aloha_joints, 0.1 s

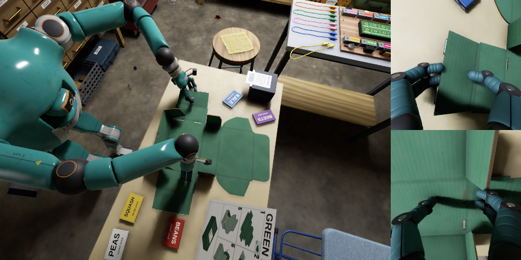R joints 115 32 -88 43 -80 82 -56, 666 -100 19, 1 -1 -100, 3 -100 1, 73, tips 0 -46 145, 12 45 146, -12 44 146. L joints 80 73 -57 106 -121 62 -20, 618 244 17, 53 -11 -84, 14 -97 21, 39, tips 0 29 129, 12 -27 130, -12 -28 131. Torso joints 385. Base. Camera 724 -275 769, -8 41 -91, 98 19 0
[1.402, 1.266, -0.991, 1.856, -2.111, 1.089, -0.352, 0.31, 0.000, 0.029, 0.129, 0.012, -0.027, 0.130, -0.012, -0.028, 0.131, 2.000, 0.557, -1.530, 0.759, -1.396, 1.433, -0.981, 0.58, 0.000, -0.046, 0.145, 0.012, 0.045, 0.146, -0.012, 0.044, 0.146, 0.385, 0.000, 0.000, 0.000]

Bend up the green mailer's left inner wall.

[1.482, 1.207, -0.987, 1.752, -1.979, 1.207, -0.374, 0.19, 0.000, 0.029, 0.129, 0.012, -0.017, 0.127, -0.012, -0.028, 0.130, 1.977, 0.546, -1.530, 0.744, -1.395, 1.410, -0.994, 0.46, 0.000, -0.045, 0.146, 0.012, 0.042, 0.146, -0.012, 0.037, 0.147, 0.384, 0.000, 0.000, 0.000]
